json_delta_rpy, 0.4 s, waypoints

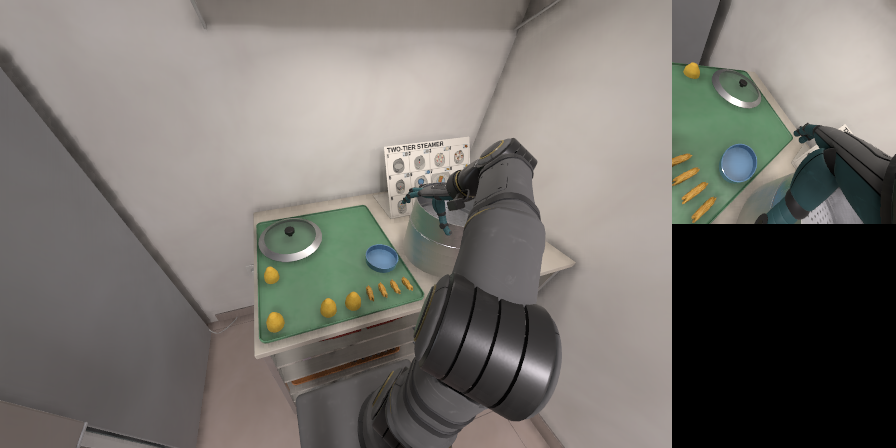R 379 -196 264, -1 0 -100, 98 21 0, 81, tips 13 -31 90, 18 110 90, 3 109 91. Base. Camera 21 135 618, 73 -21 -65, -27 -96 0

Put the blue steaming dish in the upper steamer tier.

{"arm": {"position": {"x": 14.0, "y": 5.0, "z": -23.5}, "rotation": {"roll": 0.0, "pitch": 0.0, "yaw": -7.4}, "thumb": {"thumb_x": 0.0, "thumb_y": -0.7, "thumb_z": -1.2}, "index": {"index_x": -0.1, "index_y": 0.2, "index_z": -0.1}, "middle": {"middle_x": 0.0, "middle_y": 0.8, "middle_z": -0.8}}, "base": {"forward": 0.0, "left": 0.2, "turn_left": 0.0}}
